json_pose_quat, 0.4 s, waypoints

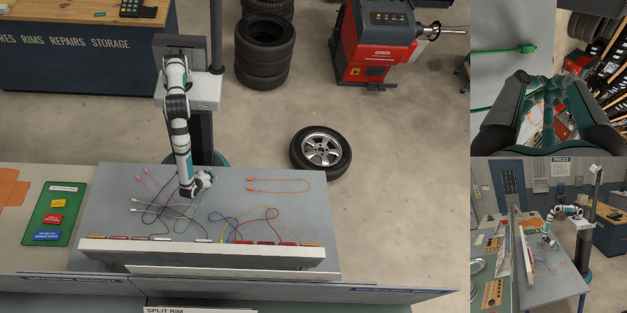R 398 178 928, -70 31 -64, -23 75 62, 6, tips 0 -16 145, 7 -5 141, 6 6 140, -5 7 141, -16 2 143. Base. Camera 1223 288 2393, -55 1 -84, -4 100 4
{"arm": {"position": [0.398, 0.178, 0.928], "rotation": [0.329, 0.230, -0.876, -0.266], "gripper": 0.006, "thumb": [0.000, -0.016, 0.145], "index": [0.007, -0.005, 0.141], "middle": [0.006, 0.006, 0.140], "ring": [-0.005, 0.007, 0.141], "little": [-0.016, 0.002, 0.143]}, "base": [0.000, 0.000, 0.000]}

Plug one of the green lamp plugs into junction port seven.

{"arm": {"position": [0.422, 0.172, 0.937], "rotation": [0.291, 0.104, -0.896, -0.318], "gripper": 0.000, "thumb": [0.000, 0.001, 0.134], "index": [-0.009, 0.004, 0.128], "middle": [-0.005, -0.006, 0.129], "ring": [0.005, -0.006, 0.129], "little": [0.011, 0.000, 0.126]}}
